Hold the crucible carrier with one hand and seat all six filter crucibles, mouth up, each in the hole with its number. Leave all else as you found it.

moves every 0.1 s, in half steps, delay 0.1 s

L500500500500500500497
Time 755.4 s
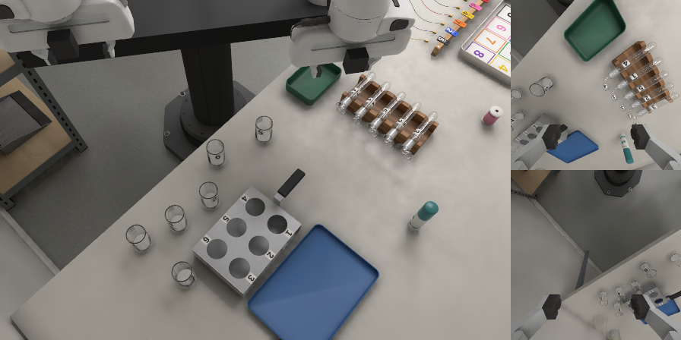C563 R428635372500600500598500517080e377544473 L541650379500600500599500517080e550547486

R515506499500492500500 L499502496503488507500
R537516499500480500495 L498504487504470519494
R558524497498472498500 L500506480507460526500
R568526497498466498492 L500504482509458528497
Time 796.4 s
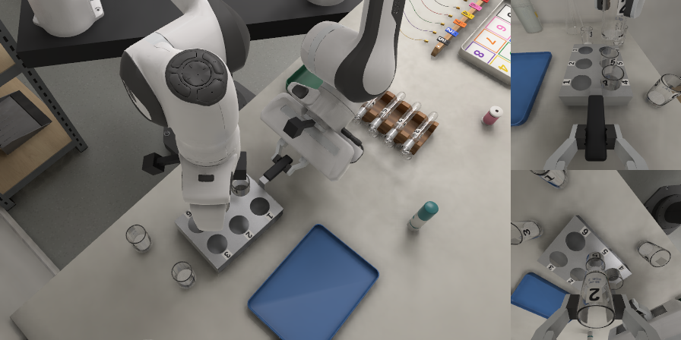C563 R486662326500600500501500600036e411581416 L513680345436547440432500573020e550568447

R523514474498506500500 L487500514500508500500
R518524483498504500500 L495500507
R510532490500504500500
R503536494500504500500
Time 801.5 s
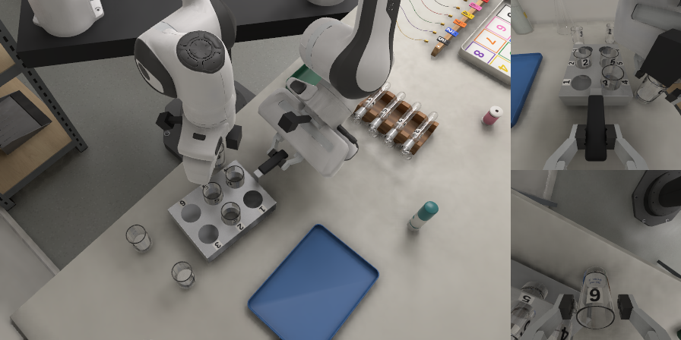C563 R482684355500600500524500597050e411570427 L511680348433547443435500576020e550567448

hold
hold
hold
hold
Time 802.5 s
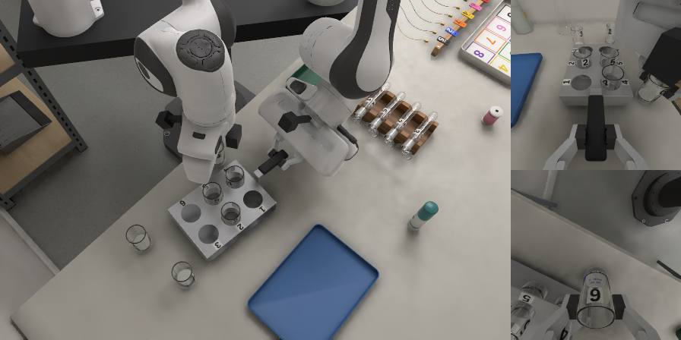C563 R482683356500600500524500597036e411569427 L511680347433547443435500576020e550567448

R499414496500494500500
R492414476500492500500
R486430457502492500500
R477464430502492500500
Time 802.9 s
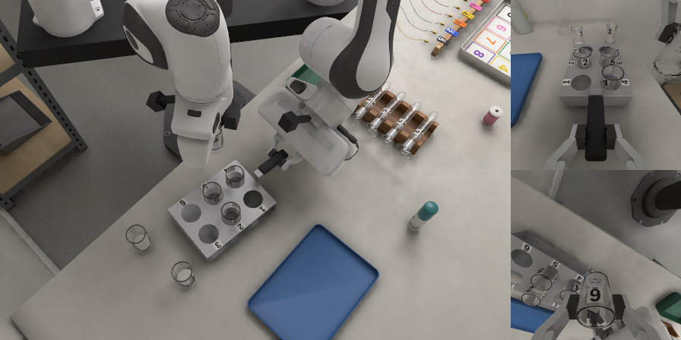C563 R481665354500600499520501598036e406563432 L511680348433547443435500576020e550567448

R474490413500492500500
R472502405500492500500
R471506407500492500500
R475522420498492500500
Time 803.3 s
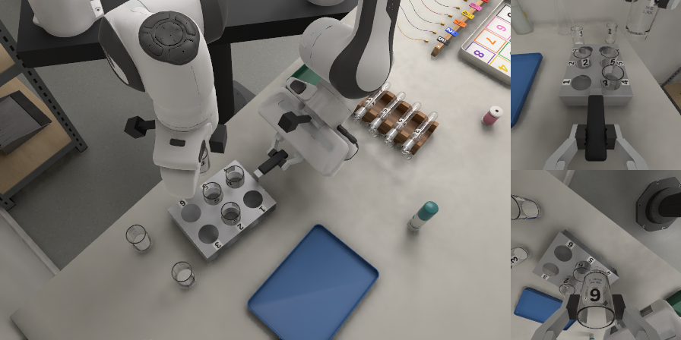C563 R476660336500600501513499599036e406569425 L511680348433547443435500576020e550567448

R480544435498494500500
R489554463498496500500
R496552489498496500500
R502532502
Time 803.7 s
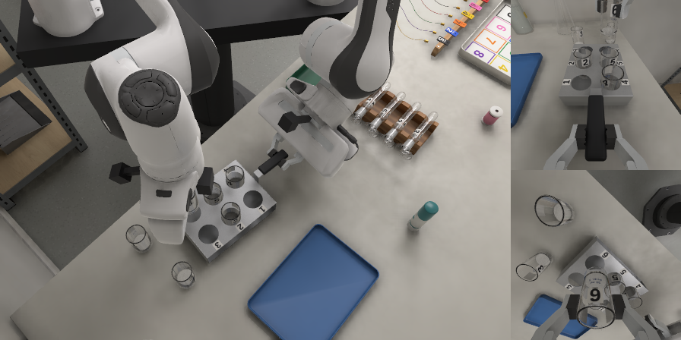C563 R471668322500600501508499600036e407579416 L511680347433547443435500576020e550567448

hold
hold
hold
R500508500
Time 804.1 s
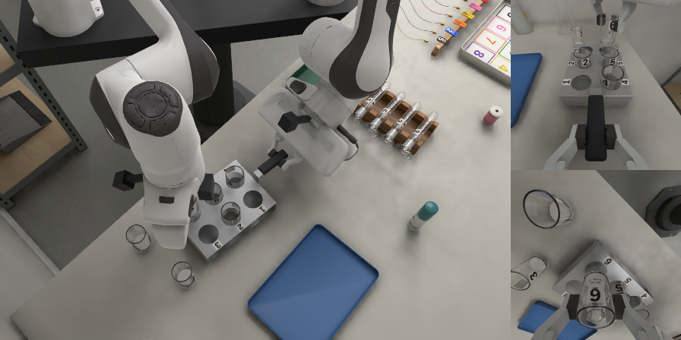C563 R471672322500600500507500600036e407580415 L511680347433547443435500576020e550567448

R500516500500500502500
R500518500
R500514500
R498516500
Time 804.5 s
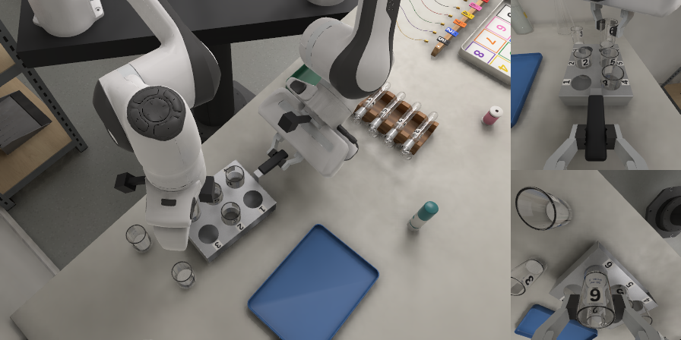C563 R471675322499600500507500600036e408581414 L511680348433547443435500576020e550567448

R500524502
R500528502
R500526500
R500522500
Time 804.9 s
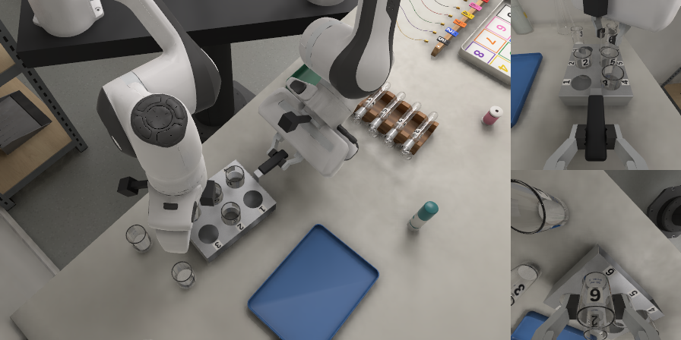C563 R471679322499600500507500600036e408583413 L511680348433547443435500576020e550567448

R500518500
R500512500
hold
hold
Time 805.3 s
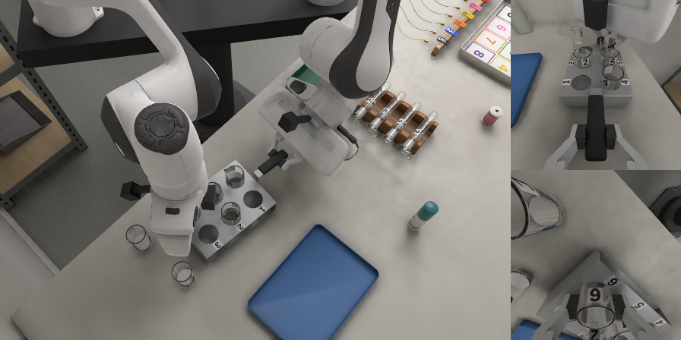C563 R471683322499600500507500600036e409584412 L511680348433547443435500576020e550567448

R500500500500500500514
hold
hold
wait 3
R500496500
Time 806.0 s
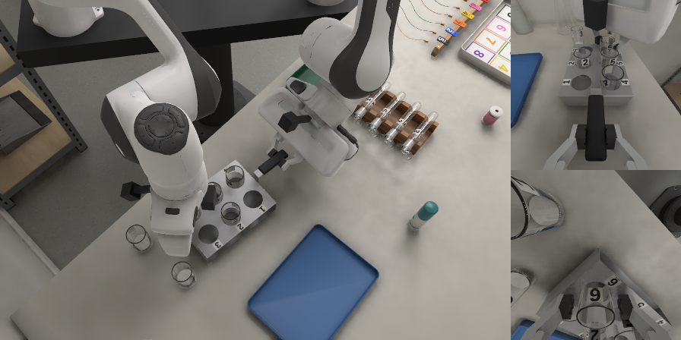C563 R471683322499600500507500600050e409584412 L511680348433547443435500576020e550567448

R500480500
R501460496500502498500
R501446476498512491500
R499450451496522487500
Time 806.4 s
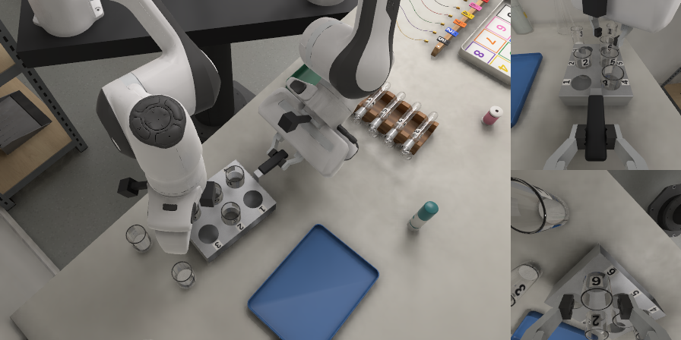C563 R472677321501600499509501600050e408583413 L511680348433547443435500576020e550567448

R498466428497526485500
R498488416497526483500
R499502410497528483500
R501506414497526485500
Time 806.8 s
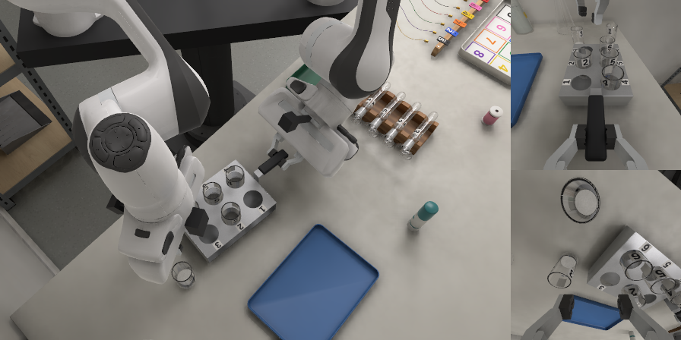C563 R471671305512599496528501596050e407588409 L511680348433547443435500576020e550567448

R500516437496518489500
R499524461496512491500
R502518482
hold
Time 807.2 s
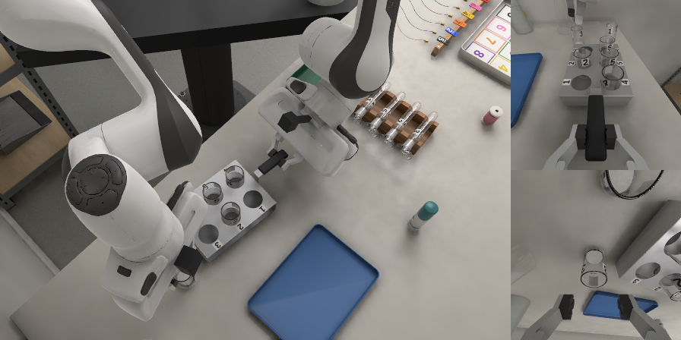C563 R471674293519598492541500591050e407603403 L511680348433547443435500576020e550567448

hold
hold
R498520502
R495538503
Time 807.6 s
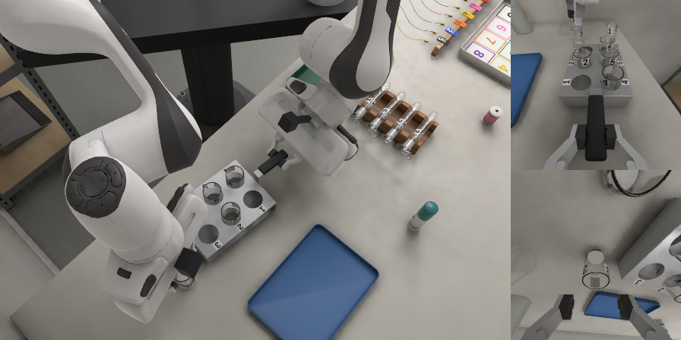C563 R471675293519598491540500591050e407604402 L511680348433547443435500576020e550567448

R495548503
R500542500
R502524500
hold
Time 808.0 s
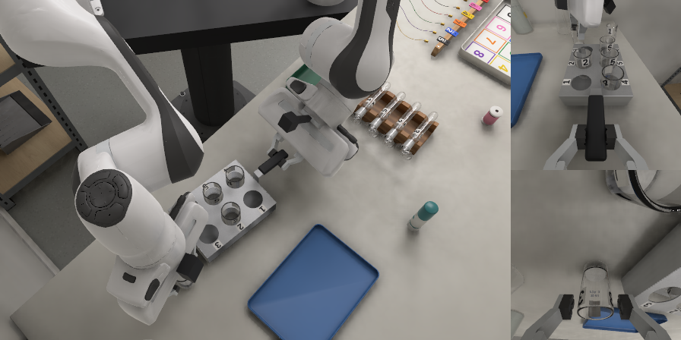C563 R471684293519598492540500591050e407607401 L511680347433547443435500576020e550567448

hold
R500500500500500500477
hold
hold
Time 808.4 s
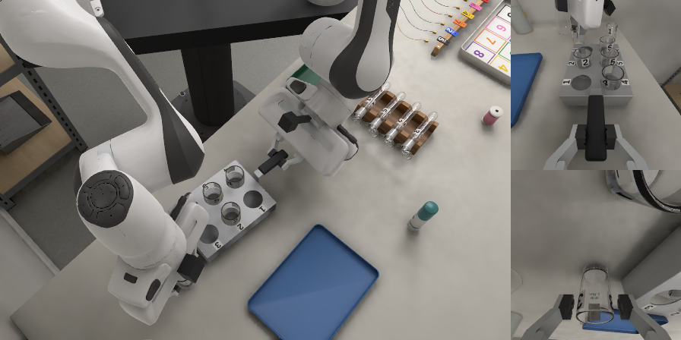C563 R471684293519598491540500591050e407607401 L511680348433547443435500576020e550567448

hold
hold
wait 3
R500474500500498500500
R501448504500494500500
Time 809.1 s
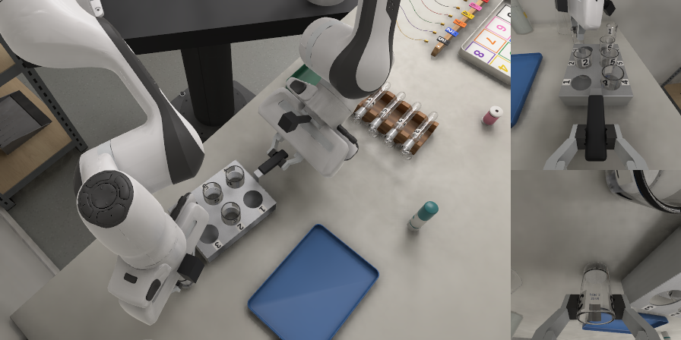C563 R471684293519598492540500592036e407607401 L511680347433547443435500576020e550567448

R510426520500482500500
R522428541502470500500
R536452564500466500500
R542482578500468500500
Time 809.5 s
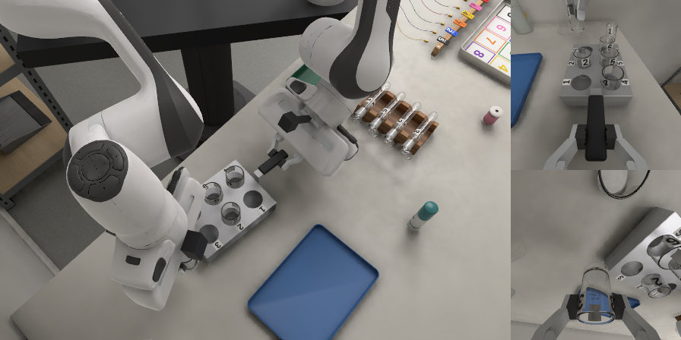C563 R474669299521598494525501597036e406598404 L511680347433547443435500576020e550567448

R538512567502474500500
R522522541502482500500
R509518518
R501504504500498500500
